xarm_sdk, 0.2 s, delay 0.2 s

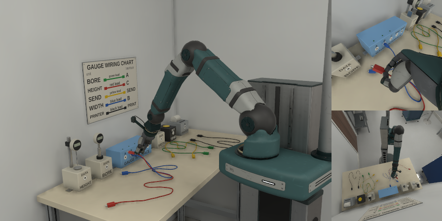R 111 -616 97, 55 -15 -82, -71 -60 -36, 0, tips 17 37 107, 19 51 108, 7 45 62. Base. Camera 931 569 626, -63 -74 -22, -76 65 -3
arm.set_servo_cartesian([110.6, -615.9, 97.0, -156.2, -26.1, -60.6])
arm.set_gripper_position(0)
arm.move_thumb(17.3, 37.1, 106.7)
arm.move_index(19.2, 51.4, 107.7)
arm.move_middle(6.8, 45.3, 62.4)
base.move(0.0, 0.0, 0.0)

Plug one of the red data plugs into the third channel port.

arm.set_servo_cartesian([25.8, -647.0, 94.2, -149.5, -21.1, -78.1])
arm.move_thumb(19.4, 51.1, 98.7)
arm.move_index(21.4, 39.5, 99.7)
